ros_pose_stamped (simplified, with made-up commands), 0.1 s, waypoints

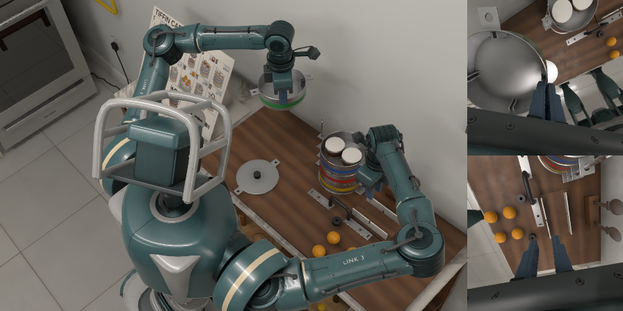R 491 -170 197, -1 0 -100, 100 0 -1, 22. L 473 134 340, 1 0 -100, -66 -75 -1, 4. Base. Camera -217 -587 1378, 36 51 -78, 74 -67 -10
right_pose: {position: {x: 0.4910, y: -0.1700, z: 0.1970}, orientation: {x: -0.708, y: -0.706, z: 0.004, w: 0.001}}
right_gripper: {position: 0.0221}
left_pose: {position: {x: 0.4734, y: 0.1341, z: 0.3400}, orientation: {x: -0.935, y: 0.354, z: -0.005, w: 0.001}}
left_gripper: {position: 0.0036}
base: {forward: 0.0000, left: 0.0000, turn_left: 0.000}

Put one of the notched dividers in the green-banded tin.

right_pose: {position: {x: 0.4949, y: -0.1763, z: 0.1174}, orientation: {x: -0.700, y: -0.714, z: -0.001, w: -0.001}}
left_pose: {position: {x: 0.4822, y: 0.0447, z: 0.3388}, orientation: {x: -0.868, y: 0.497, z: -0.003, w: 0.000}}
left_gripper: {position: 0.0000}
base: {forward: 0.0000, left: 0.0002, turn_left: 0.000}
